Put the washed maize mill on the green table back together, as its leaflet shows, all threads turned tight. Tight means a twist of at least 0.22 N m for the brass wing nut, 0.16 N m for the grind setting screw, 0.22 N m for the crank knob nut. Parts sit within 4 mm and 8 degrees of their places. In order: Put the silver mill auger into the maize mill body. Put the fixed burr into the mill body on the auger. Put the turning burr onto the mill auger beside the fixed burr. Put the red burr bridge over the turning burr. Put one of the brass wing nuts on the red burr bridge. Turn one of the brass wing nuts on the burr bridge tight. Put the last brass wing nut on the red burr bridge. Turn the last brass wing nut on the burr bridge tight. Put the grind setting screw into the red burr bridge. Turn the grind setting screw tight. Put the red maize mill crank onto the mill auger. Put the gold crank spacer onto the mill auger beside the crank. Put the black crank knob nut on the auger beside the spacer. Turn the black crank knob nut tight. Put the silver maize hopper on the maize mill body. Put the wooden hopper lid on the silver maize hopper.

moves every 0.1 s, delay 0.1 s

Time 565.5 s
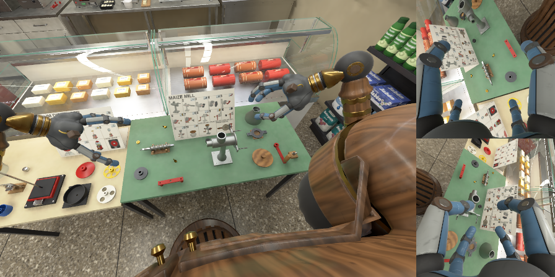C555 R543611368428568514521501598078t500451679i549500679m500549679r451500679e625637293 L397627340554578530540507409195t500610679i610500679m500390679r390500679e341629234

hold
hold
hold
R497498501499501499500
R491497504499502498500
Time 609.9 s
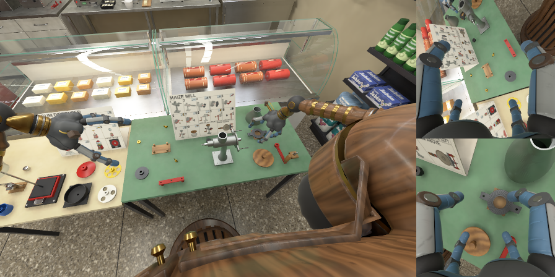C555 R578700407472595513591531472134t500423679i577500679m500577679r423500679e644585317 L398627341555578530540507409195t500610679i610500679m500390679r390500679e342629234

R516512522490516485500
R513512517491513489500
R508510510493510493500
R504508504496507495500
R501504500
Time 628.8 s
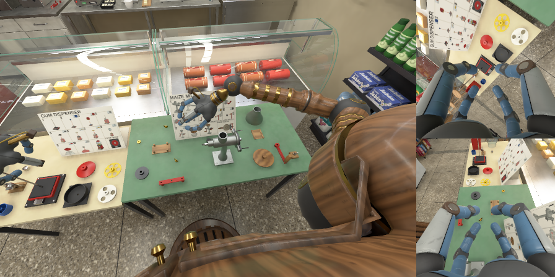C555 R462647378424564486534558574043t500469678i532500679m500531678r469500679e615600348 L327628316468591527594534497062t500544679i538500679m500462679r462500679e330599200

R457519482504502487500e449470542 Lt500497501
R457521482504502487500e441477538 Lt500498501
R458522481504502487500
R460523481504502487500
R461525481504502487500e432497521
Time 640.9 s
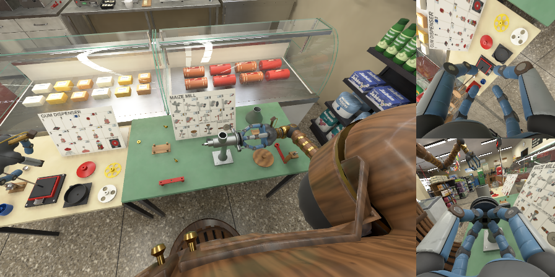C555 R541677376402499481489584552022t500479678i519500678m500521678r477501678e622642291 L327628316468591528594534497056t500538679i537500679m500462679r463500679e329599200

R495499498t498526483
R495499498t498526483
R496499498t498526483
R497499498t498526483
R498499499t498526483
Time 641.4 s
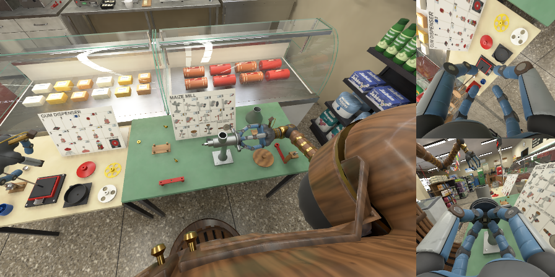C555 R539677375402499481489584553022t500479678i519500678m500521678r477501678e622642291 L327628316468591528594534497056t500538679i537500679m500462679r463500679e329599200

Rt498526483
Rt498526483m498466475
Rt498526483
R499499499t499514492i484498491m499481489r522499488
Rt500501500i499500500m500500501r501500500
R500499499t500499500i501500500m500501500r499500500
Rt500499500i501500500m500501500r499500500
Rt500499499i501500499m500501499r499500499
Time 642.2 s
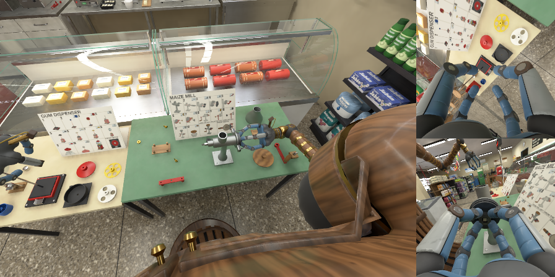C555 R539677375402499481489584553027t500477679i521500679m500523678r474501679e622642291 L327628316468591528594534497056t500538679i537500679m500462679r463500679e329599201

R500499499t500498499i502500499m500502499r498500499
R502500499t500493500i509500500m500507500r494500500
R505500500i509500501m500508501r494499501
R510499501t500496501m500506501r497499501
R516499502m500502501e505493506
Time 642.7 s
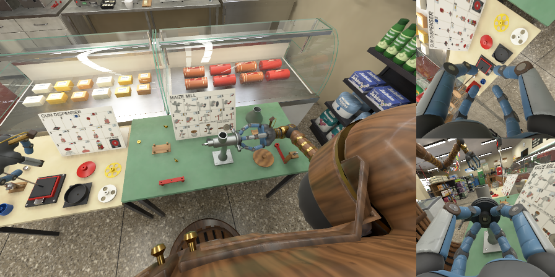C555 R540677376402499481489584552040t500470678i529500678m500530678r469500679e622642291 L327628316468591528594534497056t500538679i537500679m500462679r463500679e330599201

R520499502
R521499503
R516499502
R508500500
hold
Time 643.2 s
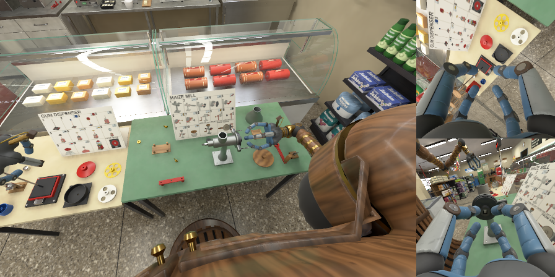C555 R549677377402499481489584552042t500469679i531500679m500531679r469500679e624640293 L327628316468591528594534497056t500538679i537500679m500462679r463500679e329599200

hold
R504495500503500500500t500497500i503500500m500503500r498500500
R508490501506500500500t500491500i508500500m500508500r492500500
R511480501510500501500t500486500i513500500m500513500r487500500
R510469501514500502500t500484500i517500500m500517500r483500500e509492496
R501458500519499502500t500483500i518500500m500518500r482500500
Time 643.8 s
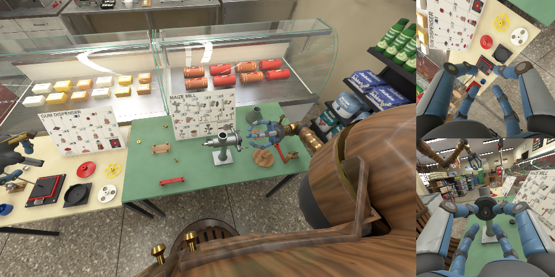C555 R553672378402500481489579560057t500461679i538500679m500538679r462500679e625638292 L327628316468591528594534497056t500538679i537500679m500462679r463500679e329599200

R489451498523499502500t500483500i519500500m500518500r481500500
R478451495525499502500t500483500i518500500m500518500r482500500e502501489
R471455492525499502500t500483500i518500500m500518500r482500500e500503491
R466460490525499502500t500483500i518500500m500519500r482500500e496507493
R461465488525498502500t500483500i519500500m500519500r481500500e492510495
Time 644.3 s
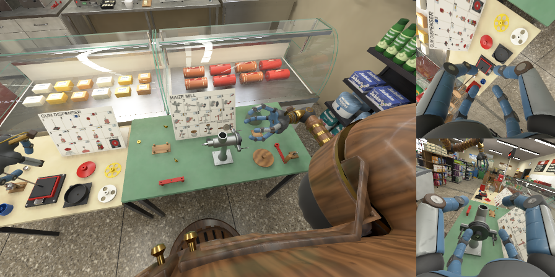C555 R545648377402506481486546587112t500433679i565500679m500565679r435500679e628637287 L327628316468591528594534497056t500538679i537500679m500462679r463500679e329599201

R457471486525498501500t500486500i516500500m500516500r484500500e490511498
R454477484525497500500e488512500
R453483483526496499500e487513503
R452489482526496499500e487512505
R451496481525496498500e487511507
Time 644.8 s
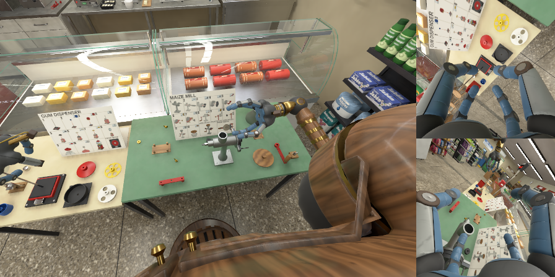C555 R521633369403516481480499598153t500414679i586500679m500586679r414500679e623642286 L327628316468591527594534497056t500538679i537500679m500462679r463500679e329599201

R450501480525495496500e487509510
R452507479525494494500e488506513
R453513479524493493500e490504516
R455518479523492492500
R457521479522492490500
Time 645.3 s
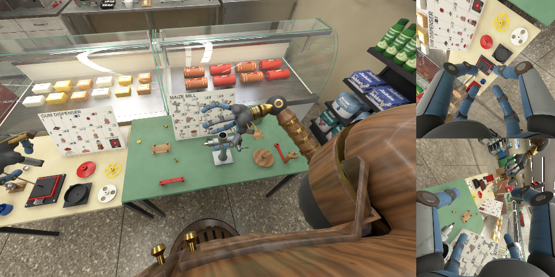C555 R494636359408534482468456584153t500414679i587500679m500587679r413500679e617646292 L327628316468591527594534497056t500538679i537500679m500462679r463500679e330599201

R460524480520492488500
R462527480519491487500
R464529481518490486500
R467530482517490485500
R470531483515490484500
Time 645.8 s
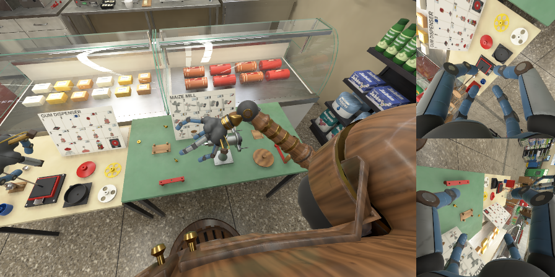C555 R472650348421559484443439555153t500414679i587500679m500587679r413500679e612644309 L327628316468591527594534497056t500538679i537500679m500462679r463500679e330599201

R472532484514490483500
R474532484514490483500
R476532484513491484500
R478532485512491484500
R479532486511490484500e449496534
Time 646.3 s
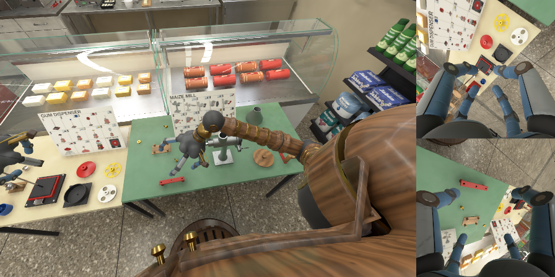C555 R457669340446583490417449525153t500414679i587500679m500587679r413500679e594639334 L327628316468591527594534497056t500538679i537500679m500462679r463500679e330599200

R480533487510490484500e446498527
R482534488509489483500e445495525
R484535489507489483500e443491524
R485535489505488483500
R488532491504489484500
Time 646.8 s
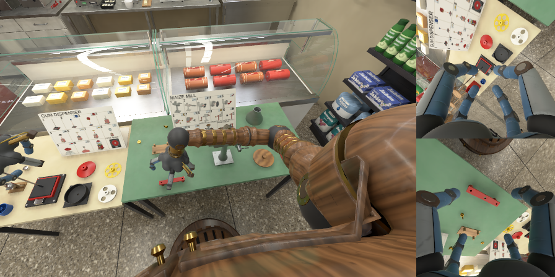C555 R447689333476597498403476499153t500414679i587500679m500587679r413500679e565636350 L327628316468591527594534497056t500538679i537500679m500462679r463500679e330599200

R491528493503490486500
R495521496501492490500
R498514497501494494500
R501507498
R501502499500499500500
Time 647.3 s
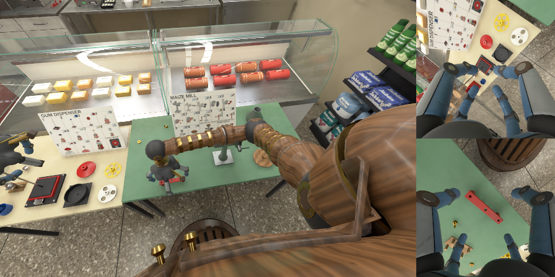C555 R443703330500600500402500481153t500414679i587500679m500587679r413500679e545633354 L327628316468591527594534497056t500538679i537500679m500462679r463500679e331599200

hold
hold
R501504499
R502510499
R502513499
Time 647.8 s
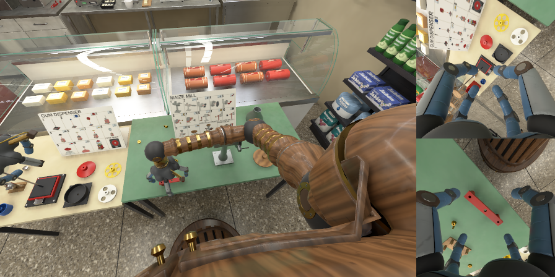C555 R443704330500600500402500480153t500414679i587500679m500587679r413500679e544633354 L327628316468591528594534497056t500538679i537500679m500462679r463500679e330599200

R502514500
R501514500
R501512500
R501509499
R501506499t500506500i497500500m500499500r501500500
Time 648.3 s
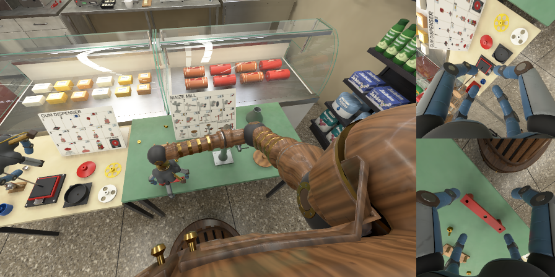C555 R443712330500600500402500480153t500414679i587500679m500587679r413500679e545636352 L327628316468591528594534497056t500538679i537500679m500462679r463500679e330599200

R501504499t500508500i492500500m500493500r507500500
R501503500t500508500i488500500m500489500r510500500
Rt500507500i490500500m500489500r510500500
Rt500494500i495500500m500496500r504500500
Ri498500500m500501500r504500500
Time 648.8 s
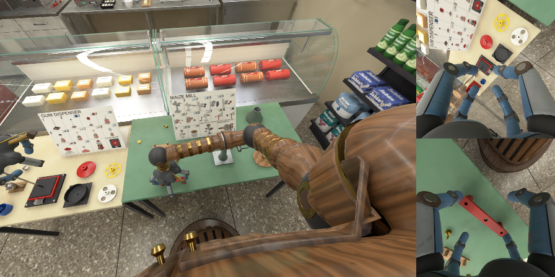C555 R443715330500600500402500480137t500422679i576500679m500578679r422500679e545637351 L327628316468591528594534497056t500538679i537500679m500462679r463500679e330599200

Rt500507500i485500499m500485499r514500499
Rt500525498i467500495m500466495r533500495
Rt500528497i464500492m500462493r535500493
Rt500532496i468500491m500455490r532500491
Ri483500495r516500495
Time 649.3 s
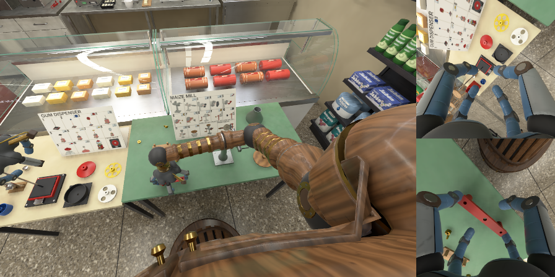C555 R443715330500600500402500480133t500421679i547500675m500574679r452500675e545637351 L327628316468591528594534497056t500538679i537500679m500462679r463500679e330599200

Rt500539493i486500496m500447486r514500495
Ri492500498r507500498
Ri496500499
hold
hold
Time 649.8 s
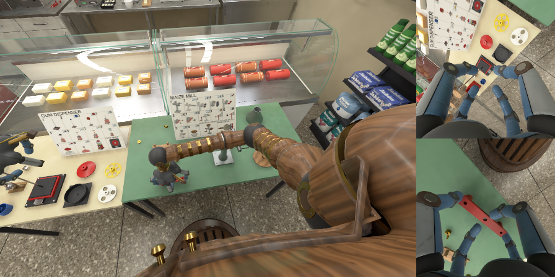C555 R443715330500600500402500480133t500422679i525500668m500574679r473500669e545637351 L327628316468591528594534497056t500538679i537500679m500462679r463500679e330599200

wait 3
R502499499
hold
R502498500
hold
hold
R501499499
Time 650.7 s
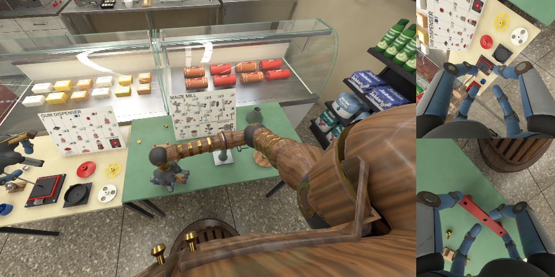C555 R443715330500600500402500480133t500422679i525500668m499574679r473500669e545637351 L327628316468591528594534497056t500538679i537500679m500462679r463500679e330599200

R501498499
R501493499e498496504
R502486500500501501500e501494505
R506476501500503504500e511495504
R510466503500506507500
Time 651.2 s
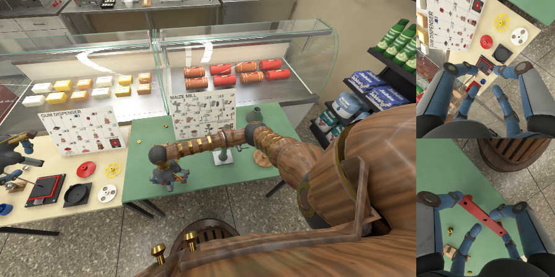C555 R443711330499600500402499481133t500422679i525500668m499574679r473500669e546635352 L327628316468591528594534497056t500538679i537500679m500462679r463500679e331599200

R516458505500508510500
R522455507500508512500
R526456509499508513500
R529457510498508514500e556497488
R531459511496508514500e559496483
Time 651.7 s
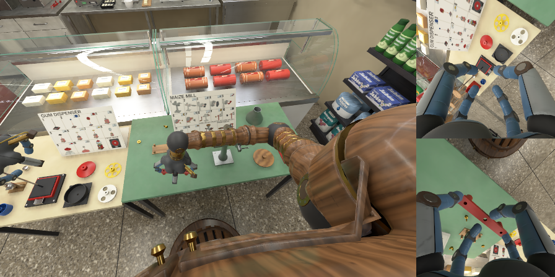C555 R453687334477597501403477496132t500422679i525500668m499574679r473500669e568634351 L327628316468591528594534497056t500538679i537500679m500462679r463500679e330599200

R533462512495508513500e559494479
R535464513494508513500e562476486
R536466514493507513500e567456493
R537469514492507513500e568446491
R537471514491507514500e565452479
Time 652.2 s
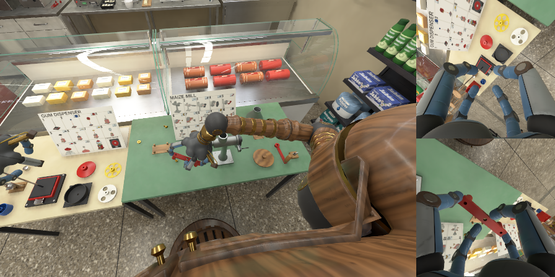C555 R470667341452588497413453514132t500422679i525500668m499574679r473500669e603624342 L327628316468591528594534497056t500538679i537500679m500462679r463500679e330599200

R538473514490506514500e559472461
R539475514490506514500e550488448
R540477515490506515500
R541479516489506515500
R542481517487506515500
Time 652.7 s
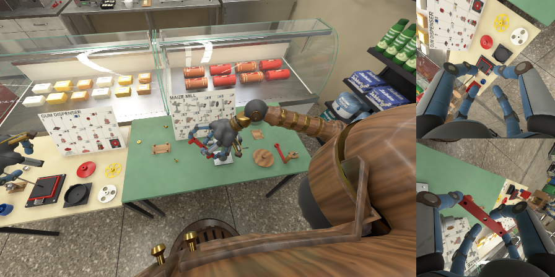C555 R490652349430571491431436534132t500422679i525500668m499574679r473500669e634610319 L327628316468591528594534497056t500538679i537500679m500462679r463500679e330599200

R542484518486506515500m502448486r499500501
R543487518486506515500
R545490517486505514500
R546494517485505513500
R546498518484506513500e496516477
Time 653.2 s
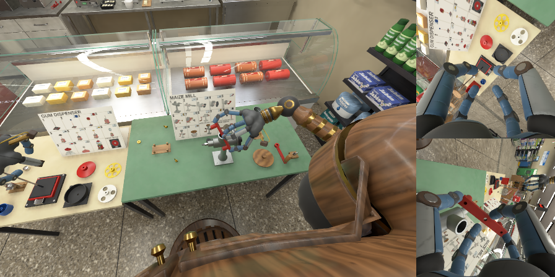C555 R514644359412546485455433559133t500422679i525500668m501574679r473500669e642617291 L327628316468591528594534497056t500538679i537500679m500462679r463500679e330599201

R546503518483505512500e496513485
R547508518482504511500e495511493
R546514518482504510500m499448486e494509499
R544520517481504509500e494507505
R541527516480503507500e493507512
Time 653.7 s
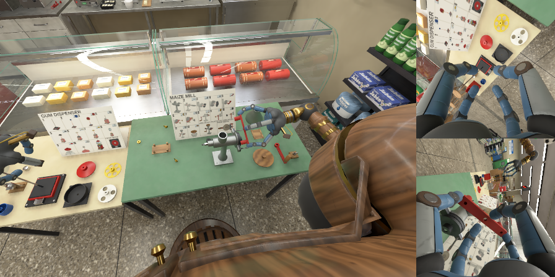C555 R539647369404521484475449582133t500422679i525500668m499574679r473500670e639624282 L327628316468591528594534497056t500538679i537500679m500462679r463500679e329599201

R537533515480502506500e492507518
R531540513480501505500e490508522
R525545511479501504500e488509525
R515543507480500502500m502448486e487510525
R505538504483500501500e486510522
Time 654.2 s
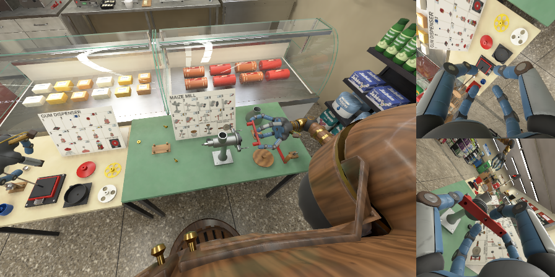C555 R557667377401504484483482597132t500422679i525500668m498574679r473500670e635628290 L327628316468591528594534497056t500538679i537500679m500462679r463500679e329599201

R496527501487500500500e489508516
R491515498491499500500
R493506498495499499500
R497501498498500499500
hold
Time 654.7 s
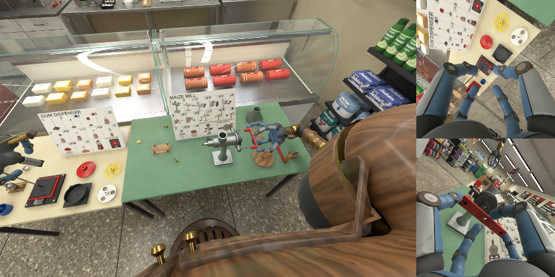C555 R556677378402500483483500598132t500422679i525500668m499574679r473500670e630632296 L327628316468591528594534497056t500538679i537500679m500462679r463500679e329599200

hold
hold
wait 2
R499499499m503447486
hold
hold
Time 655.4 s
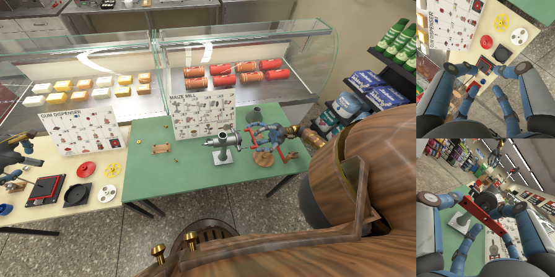C555 R555677378401500483483500599132t500422679i525500668m500574679r473500670e630632296 L327628316468591528594534497056t500538679i537500679m500462679r463500679e329599200

hold
R499499499500500502500
R498500499499500508500
R497501500499500510500m500448485
R496500499500500506500
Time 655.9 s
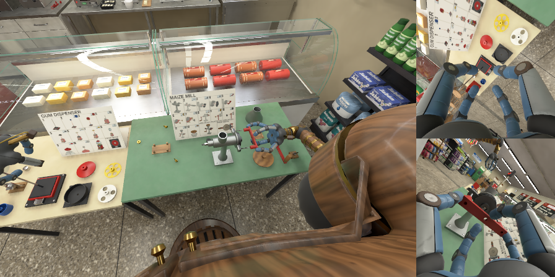C555 R555677378402493483483500599132t500422679i525500668m501574679r473500670e628634296 L327628316468591528594534497056t500538679i537500679m500462679r463500679e329599201

R496499498500500502500
R496499498
R496499498
R497499498
R498499498
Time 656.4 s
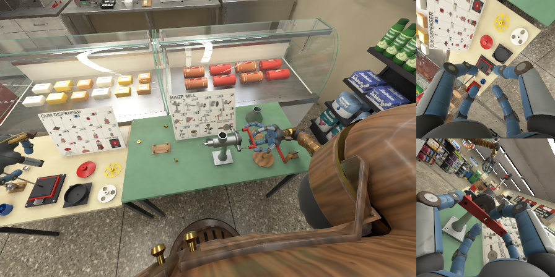C555 R553677378402489483483499599132t500422679i525500668m500574679r473500670e625637297 L327628316468591528594534497056t500538679i537500679m500462679r463500679e329599201

R498500499
hold
hold
R500498499
Rm500448486
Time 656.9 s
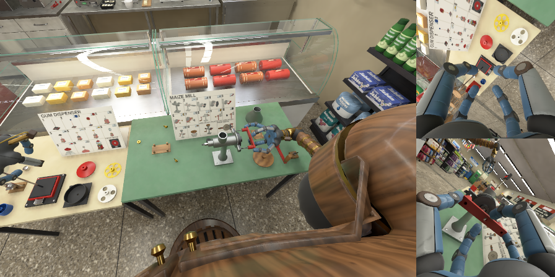C555 R552677377402489483483499599132t500422679i525500668m500574679r473500670e625637296 L327628316468591528594534497056t500538679i537500679m500462679r463500679e329599200

R499498498
Re502497503
hold
R500500499
R499500499
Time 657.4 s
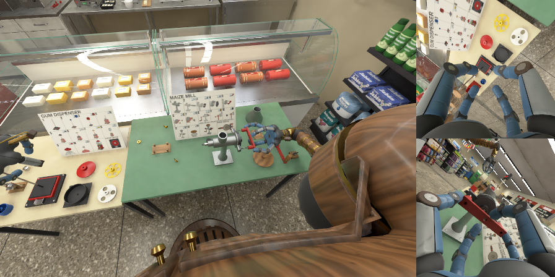C555 R552677377402489483483499599132t500422679i525500668m499574679r473500670e626636297 L327628316468591528594534497056t500538679i537500679m500462679r463500679e329599200

R498499499
R497499499
R497499499
R497499498
R496499498
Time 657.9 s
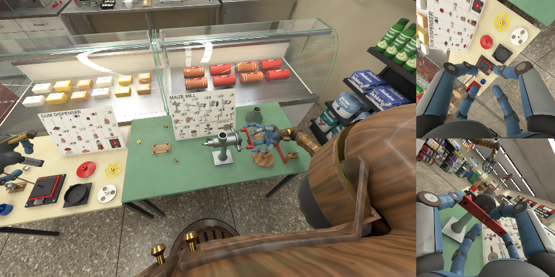C555 R550677377402489483483499599132t500422679i525500668m499574679r473500670e625637297 L327628316468591528594534497056t500538679i537500679m500462679r463500679e329599200

R495499498
R495499498
R495499498
R495499498
R496499498
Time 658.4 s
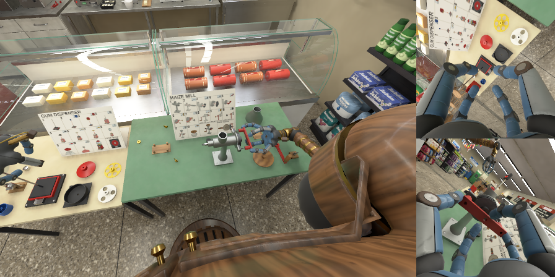C555 R547677377402489483483499599132t500422679i525500668m499574679r473500670e625638296 L327628316468591528594534497056t500538679i537500679m500462679r463500679e329599200

R496499498
R495499498
R495499498
R495499498
R495499498
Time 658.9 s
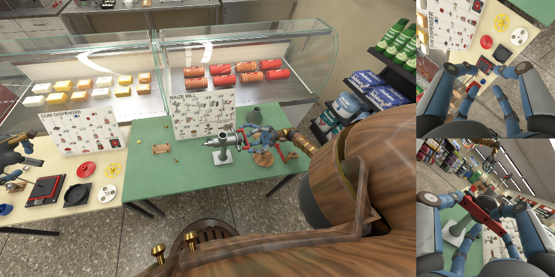C555 R545677376402489483483499599132t500422679i525500668m499574679r473500670e624638295 L327628316468591528594534497056t500538679i537500679m500462679r463500679e329599200

R495499498
R495499498
R495499498
R495499498
R496499498e500499503
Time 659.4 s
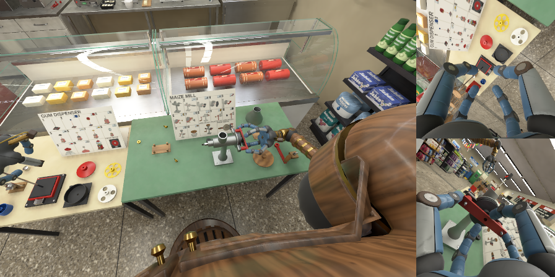C555 R542677376402489483483499599132t500422679i525500668m499574679r473500670e624639294 L327628316468591528594534497056t500538679i537500679m500462679r463500679e329599200

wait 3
R499499499t500533495m501454489
Rt500514499m501480498
R500499499t500499500m500500501
Rt500499500i501500500m500501500r499500500
R500499499t500499500i502500500m500501500r498500500
R501499499t500499500i503500501m500501500r497500501
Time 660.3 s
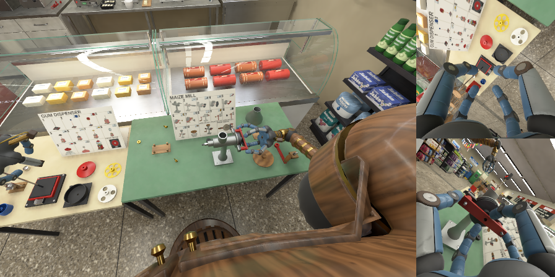C555 R542677376402489483483500599137t500420678i525500668m499577679r472500670e624639295 L327628316468591528594534497056t500538679i537500679m500462679r463500679e329599201

R504499500t500496500i507500502m500503500r493500502
R507499500t500490500i525500507m500510500r476500506
R513500501t500486501i539500509m501514500r463500508
R518500502t500488500i543500507m501513499r458500506
R521499503t500495500i536500504m500506500r466500503e504494508
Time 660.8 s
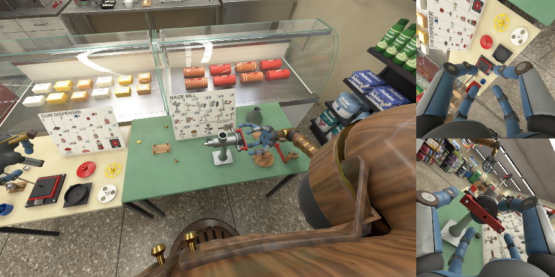C555 R546677376402489483483499599162t500407679i556500677m500589679r443500677e624639295 L327628316468591528594534497056t500538679i537500679m500462679r463500679e329599201

R520499503t500501500i522500501m500501500r479500501e504493508
R512499501t500504500m500497500r490500500
Rt500505500m500496500
Rt500504500i502500500m500495500
Rt500504500m500496500r499500500
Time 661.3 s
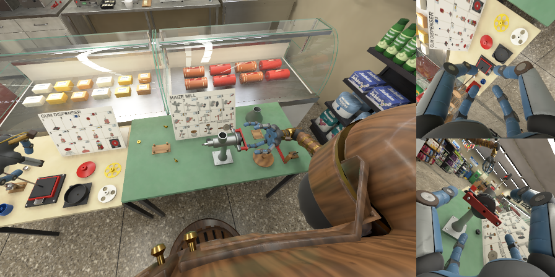C555 R552677378402489483483499599161t500409679i584500679m500589679r415500679e626636297 L327628316468591528594534497056t500538679i537500679m500462679r463500679e329599200

R501499499t500506500i498500500m500498500r502500500
R504496500502500500500t500511500i492500500m500494500r508500500
R508492502505500500500t500512500i489500500m500488500r511500500
R512483504509501499500t500510500i489500500m500488500r512500500
R513473507513501498500t500506500i489500500m500488500r512500500
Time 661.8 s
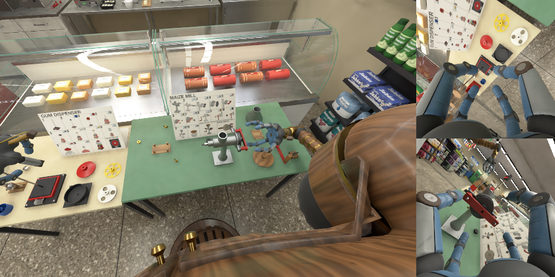C555 R555675378402490483483494598137t500422679i577500679m500579679r423500679e626636297 L327628316468591528594534497056t500538679i537500679m500462679r463500679e329599200

R507462509518501496500t500504500i488500500m500488500r512500500e516482499
R498456511520500495500t500505500i488500500m500488500r512500500e517480499
R490455511521500494500t500508500i488500500m500488500r512500500e514482501
R483457510522499493500t500512500i488500500m500488500r512500500e511483502
R478461508522498492500t500512500i487500500m500488500r512500500e510483504
